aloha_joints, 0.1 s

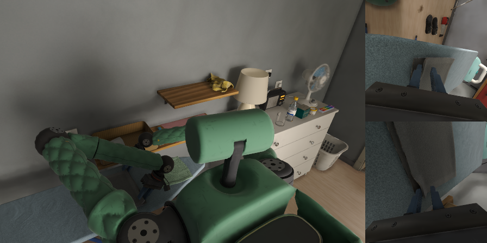R joints 76 31 -92 101 -88 48 -117, 749 94 19, 0 62 -79, 0 79 62, 23. L joints 97 20 -120 125 88 -100 104, 518 89 19, 0 62 -79, 0 79 62, 23. Torso joints 724. Base. Camera -255 351 975, 72 -45 -53, -50 -86 4
[1.694, 0.351, -2.099, 2.175, 1.535, -1.753, 1.818, 0.21, 1.330, 0.541, -1.606, 1.756, -1.535, 0.830, -2.034, 0.20, 0.724, 0.000, 0.000, 0.000]

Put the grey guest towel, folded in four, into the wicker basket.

[1.701, 0.334, -2.080, 2.169, 1.559, -1.763, 1.823, 0.21, 1.342, 0.562, -1.603, 1.774, -1.533, 0.842, -2.023, 0.20, 0.724, 0.000, 0.000, 0.000]
